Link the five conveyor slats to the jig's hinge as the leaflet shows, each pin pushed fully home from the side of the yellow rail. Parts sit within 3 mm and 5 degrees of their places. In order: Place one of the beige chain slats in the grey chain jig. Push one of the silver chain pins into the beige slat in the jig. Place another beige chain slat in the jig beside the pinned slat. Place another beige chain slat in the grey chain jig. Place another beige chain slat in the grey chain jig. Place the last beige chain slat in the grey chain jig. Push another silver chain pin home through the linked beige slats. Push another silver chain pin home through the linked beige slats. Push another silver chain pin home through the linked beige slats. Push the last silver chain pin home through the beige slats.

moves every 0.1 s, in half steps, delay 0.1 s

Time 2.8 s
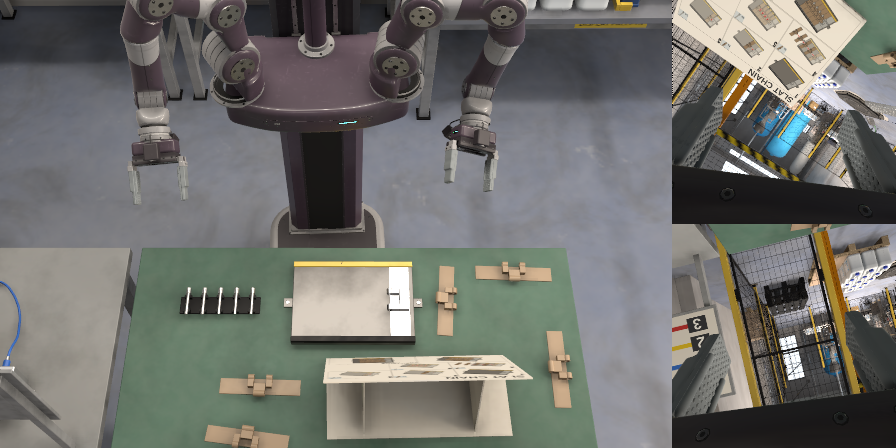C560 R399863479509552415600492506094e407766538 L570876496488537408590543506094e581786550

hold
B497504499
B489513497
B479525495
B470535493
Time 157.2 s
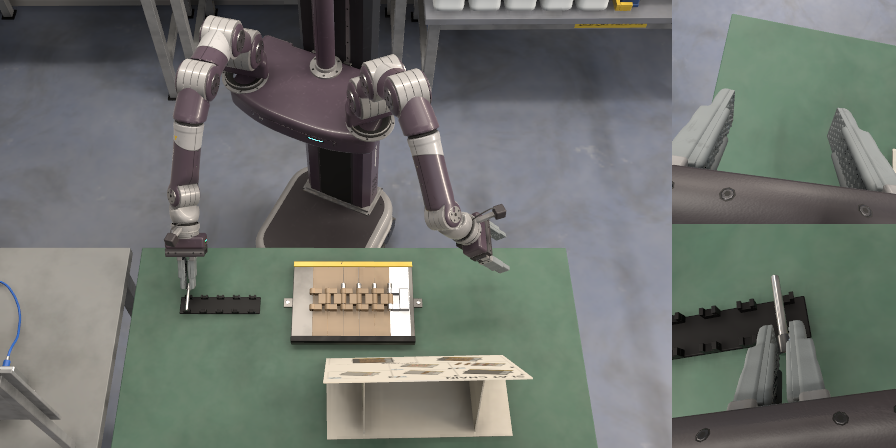C560 R404934464499569428400500501011e416844554 L591907470567574500499500400077e533825524

R586474521
R598486522
R599490523
R599494523
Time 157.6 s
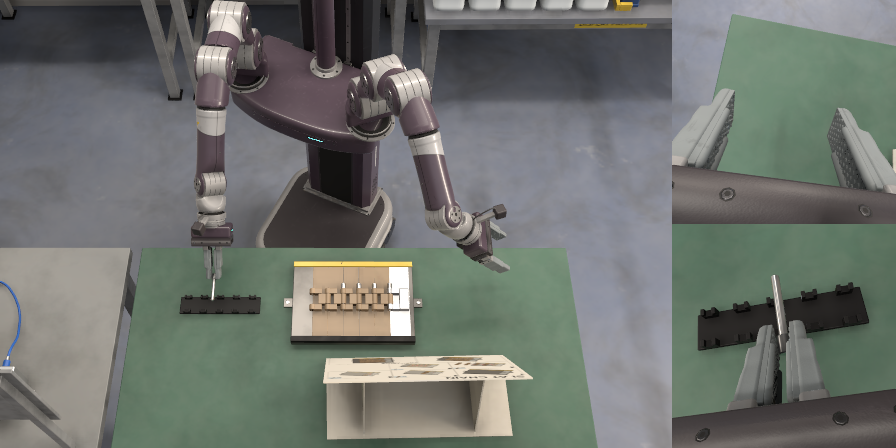C560 R424930468499569428400499501011e427844563 L591908470567574500499500400077e533826524

R601494525501498498500e546546556 Le500498500
R601496525e541540545 Le501498498
R601500525e540528530 Le501498498
R601502525e539518518 Le501498498
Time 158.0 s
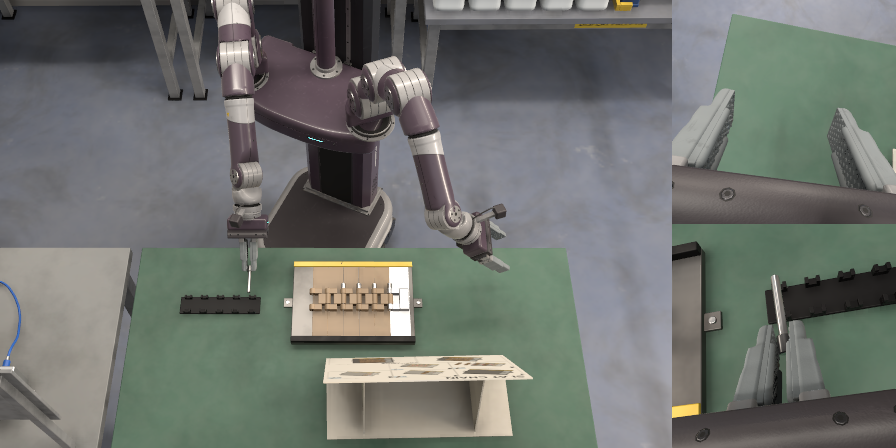C560 R446929472499570428400499500011e437853574 L591907470567574500499500400077e533825524

R599502523e541508508
R599504523e542504501
R599506523e544502498
R599508523e546502494
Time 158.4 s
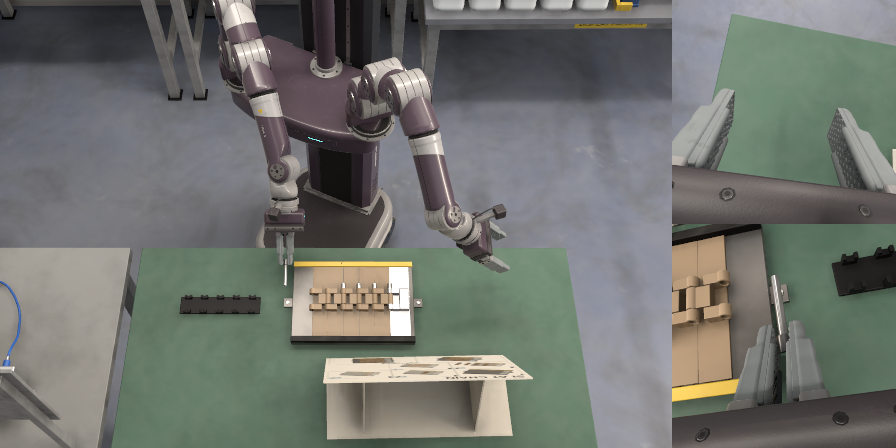C560 R470930477499570428400499501011e446855575 L591907470567574500499500400077e533825524

R597510524501500498500e548504493
R586516521
R570520517
R539524511500498500500
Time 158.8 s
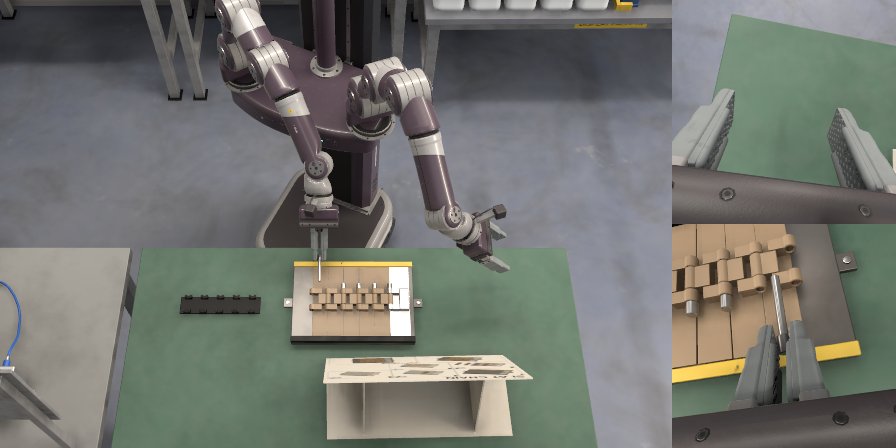C560 R486933481499570429400499501011e455857574 L591908470567574500499500400077e533824523

R512522507
R500514503
hold
hold
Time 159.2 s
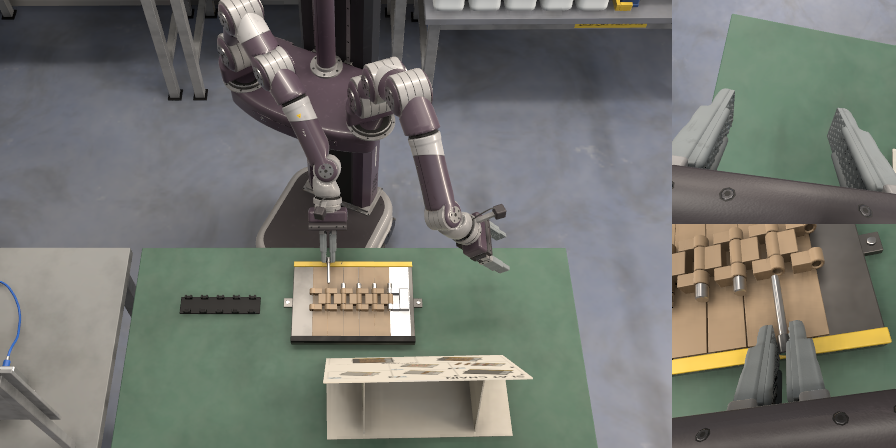C560 R488937481499570429400499500011e456860573 L591907470567574500499500400077e533824523

hold
R498500503
R497504500500502500500
R498506499
R500506497498502499500
R500506497
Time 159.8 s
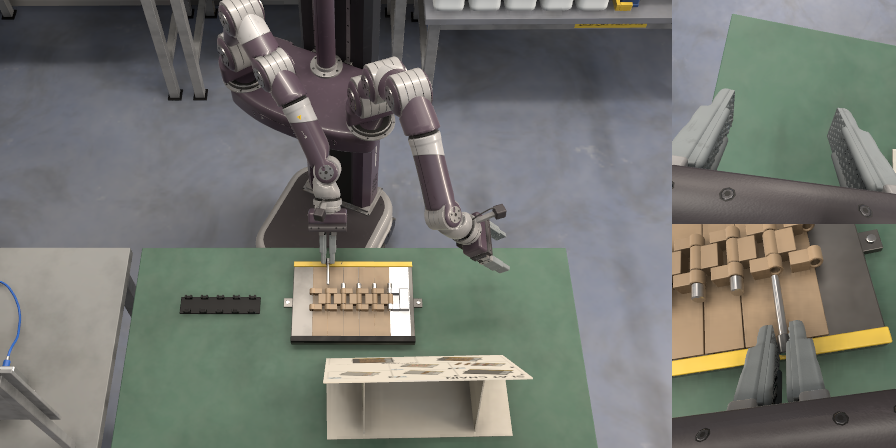C560 R488938481499570429400499501011e457861572 L591907470567574500499500400077e533824523

R498504496
R498500493
R499498492
R499498492
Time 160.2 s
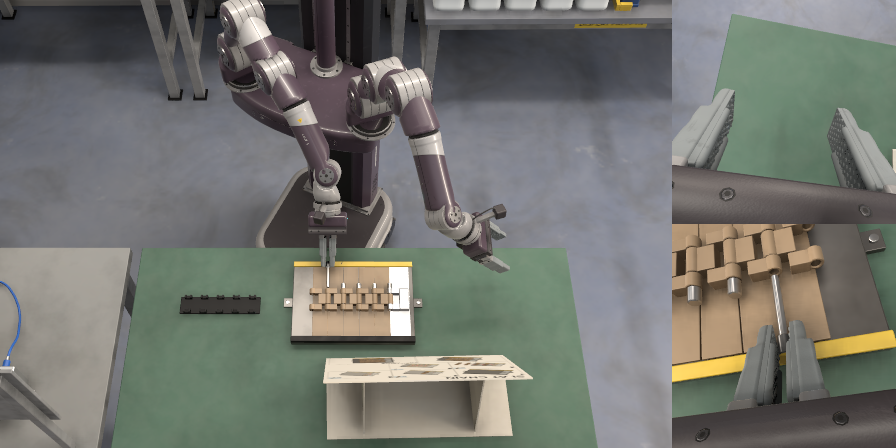C560 R488939479499570429400500502011e457862571 L591907470567574500499500400077e533824523

R500498490
R499498492
R499496492
R499496492
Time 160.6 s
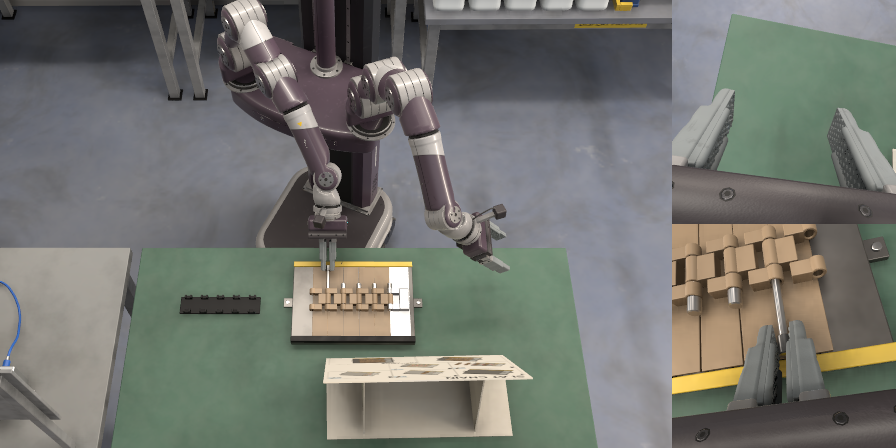C560 R488940477499570429400500502011e458863569 L591907470567574500499500400077e533824523

R499498492
R499498492
R499498492
R500496490
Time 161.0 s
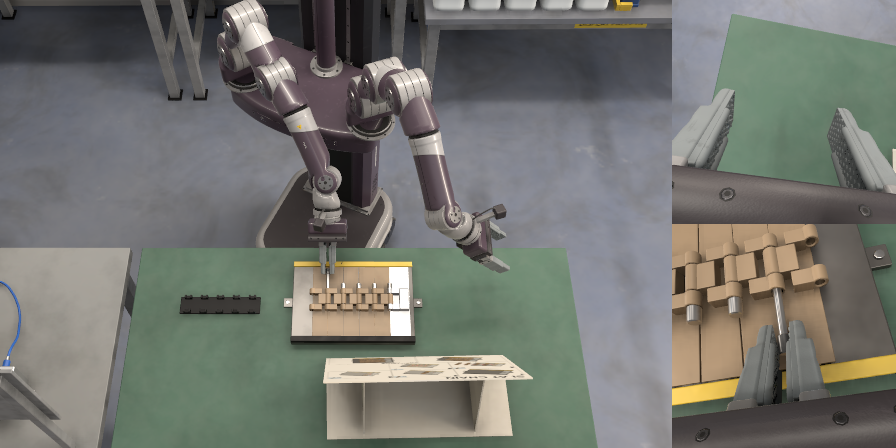C560 R488939474499570429400500502011e458863567 L591907470567574500499500400077e533824523

R499498492
R499496492
R500498493
R500498493
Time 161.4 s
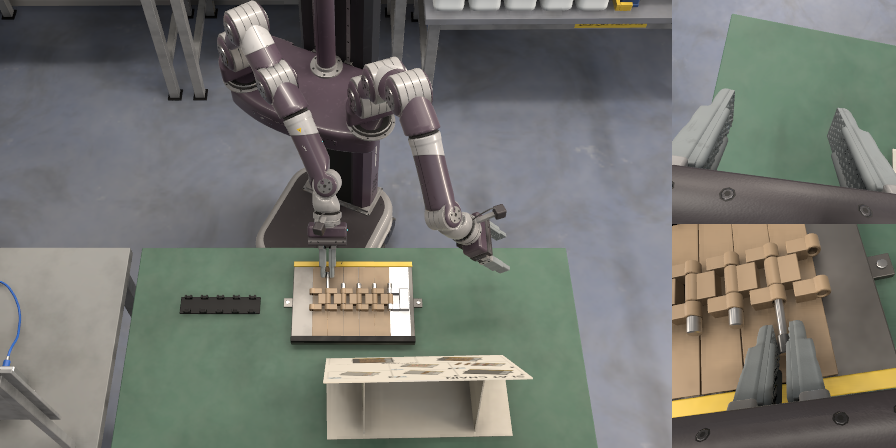C560 R488939472499570429400500502011e458864565 L591907470567574500499500400077e533824523

R499496492
R499498492
R500496490
R499496492
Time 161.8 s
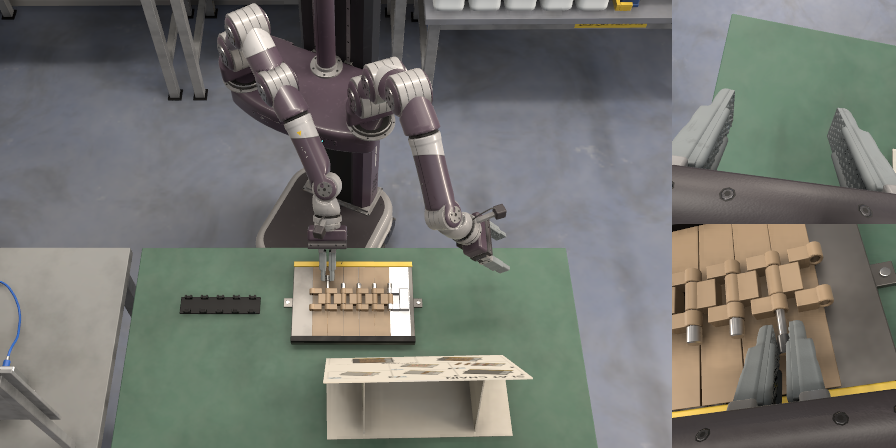C560 R488939469499570429400500502011e459864563 L591907470567574500499500400077e533824523

R499498492
R499498492
R499496492
R499496492
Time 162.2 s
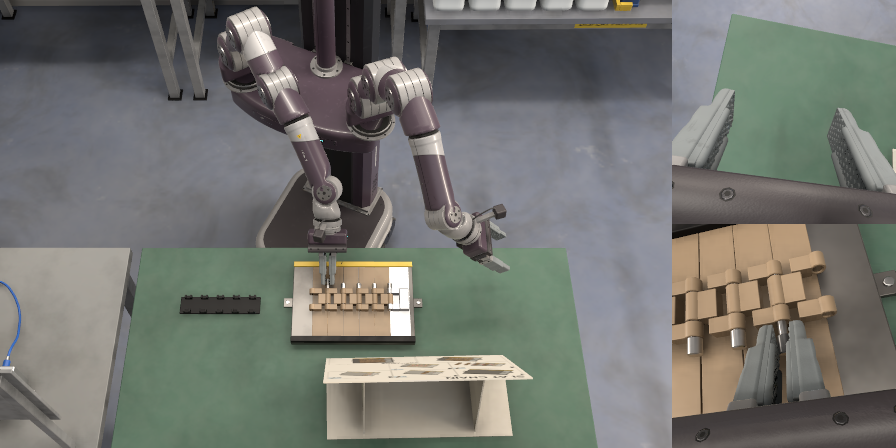C560 R488940467499570429400500502011e459865561 L591907470567574500499500400077e533824524

R499496492
R499498492
R500496493
R501498496
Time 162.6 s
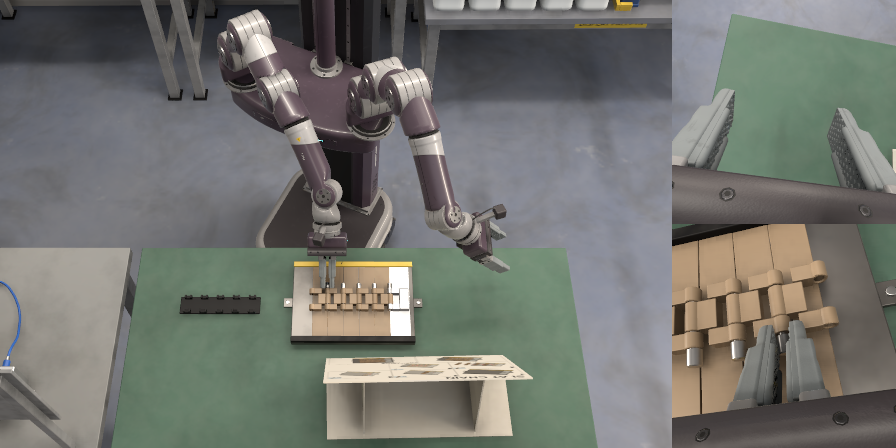C560 R488939464499570429400500502011e459865560 L591907470567574500499500400077e533824524

hold
hold
hold
R498496499497502500516
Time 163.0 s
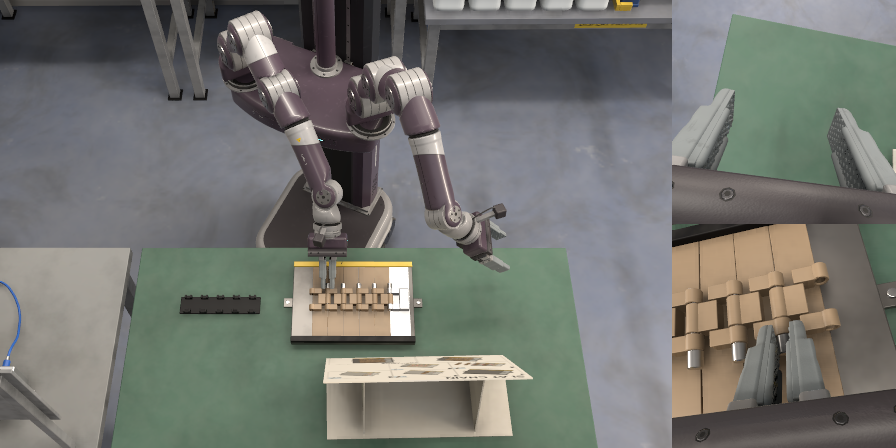C560 R488940464499570429400500502011e460866560 L591907470567574500499500400077e533824523

hold
hold
R498500503500500500500
hold
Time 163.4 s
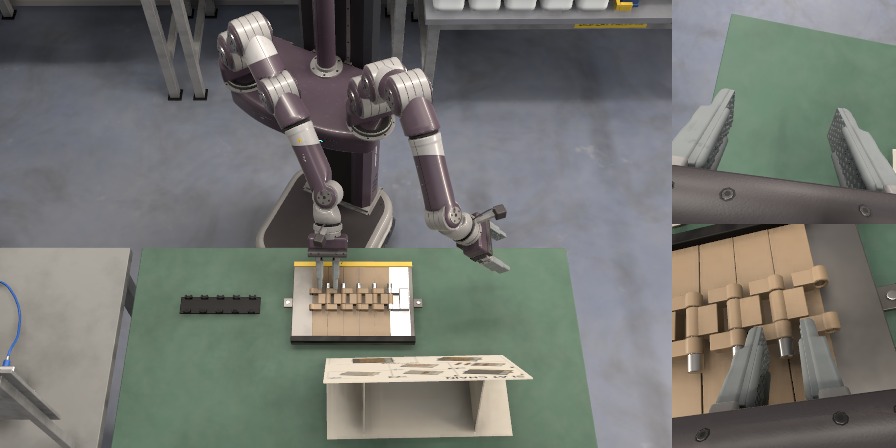C560 R488939464498570428400500502027e460866560 L591908470567574500499500400077e533824523

hold
R500498503
hold
hold
hold
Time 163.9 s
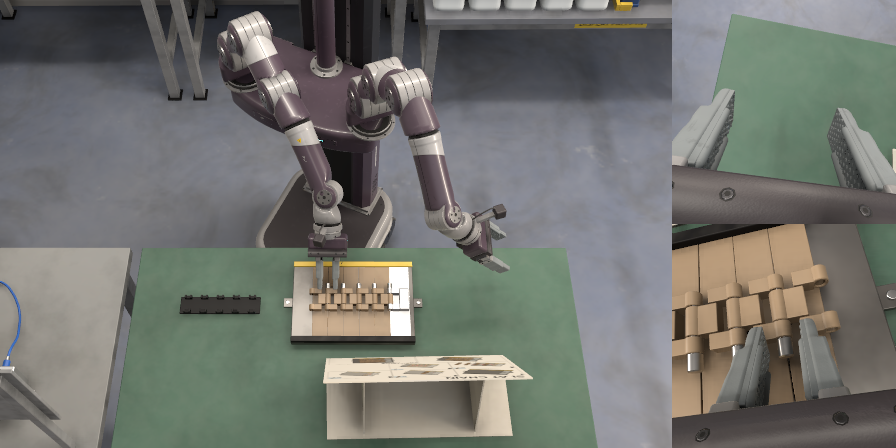C560 R488939464498570428400500502027e460866560 L591907470567574500499500400077e533824523

R498484503
R499468504
R504444505
R510422510500500500540
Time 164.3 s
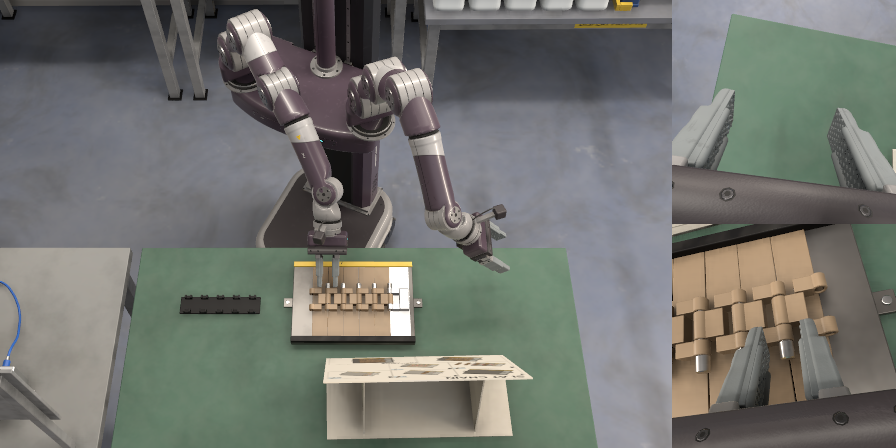C560 R488931464498570428400500502028e459861561 L591907470567574500499500400077e533824523

R521408518500500500540
R531402523500500500540e507448525
R534406525500500500526
R531416523
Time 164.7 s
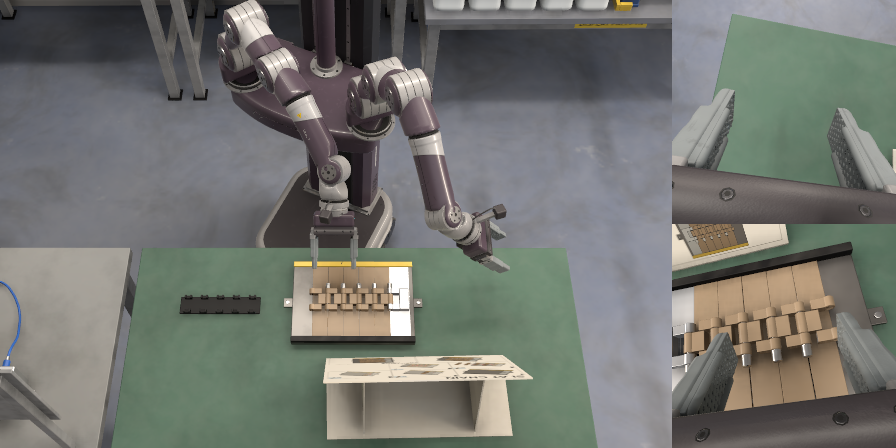C560 R495911469499569428400500502094e460850566 L591907470567574500499500400077e533825524

R523440517
R515462511
R507480508
hold
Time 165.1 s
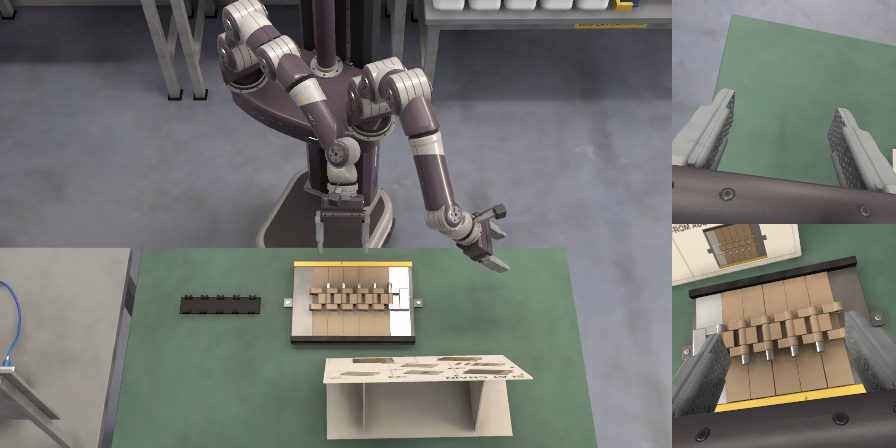C560 R498904470498570428400500502094e461845568 L591907470567574500499500400077e533825524

hold
R499498502
hold
hold
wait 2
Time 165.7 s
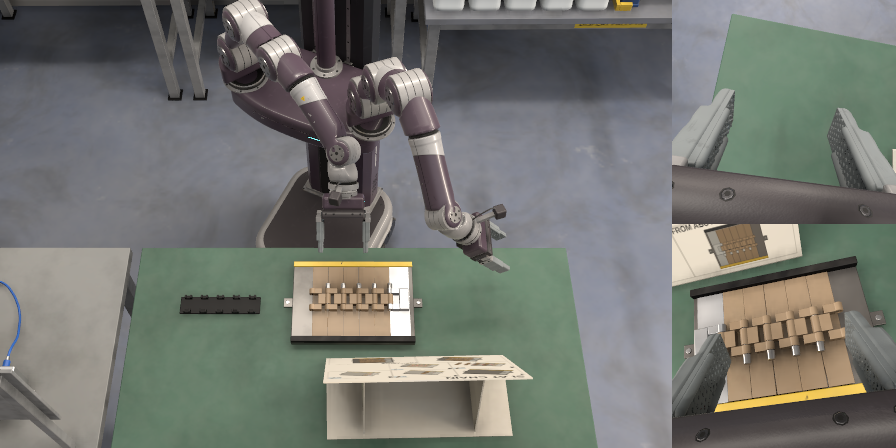C560 R498905470498570428400500502094e461845568 L591907470567574500499500400077e533825524

hold
hold
hold
hold
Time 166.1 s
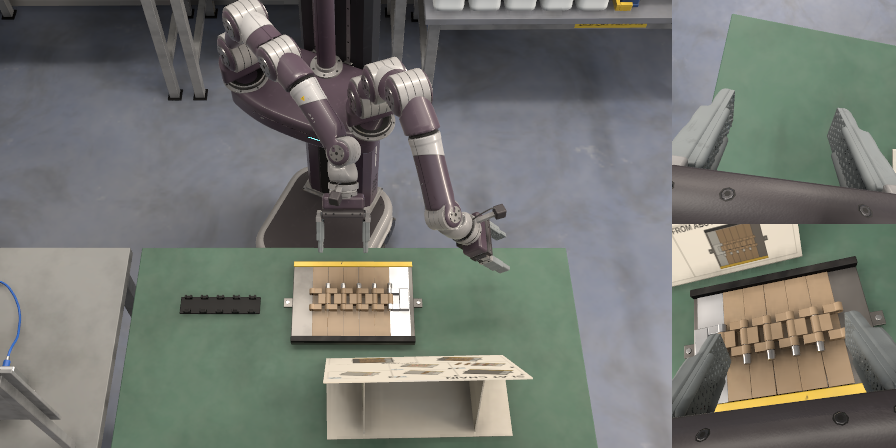C560 R498904470498570428400500502094e461845568 L591907470567574500499500400077e533825524

hold
hold
hold
hold
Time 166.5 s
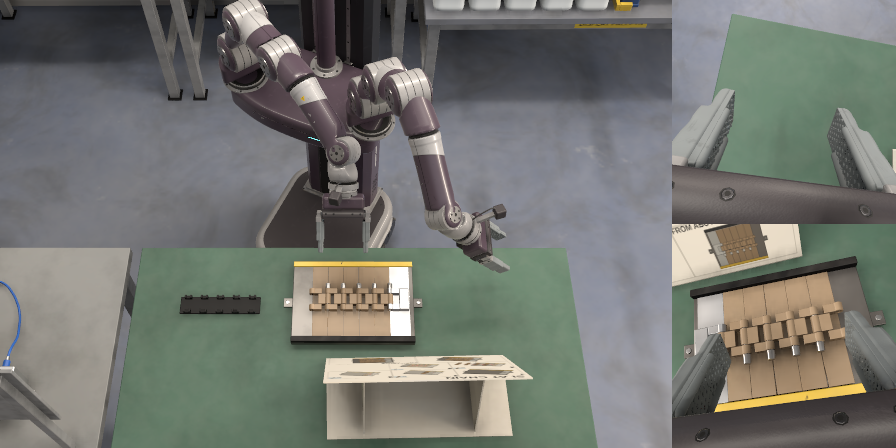C560 R498904470498570428400500502094e461845568 L591907470567574500499500400077e533825524

done
